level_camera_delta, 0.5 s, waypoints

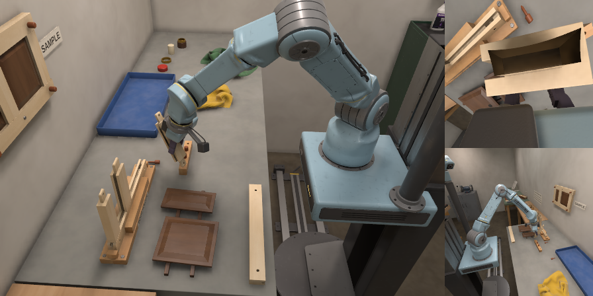R -130 629 764, -26 96 9, 43 3 90, 35. Base. Camera 745, 1 63 77, 100 -2 0

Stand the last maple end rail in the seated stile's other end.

R442480485508473533465 B500500500
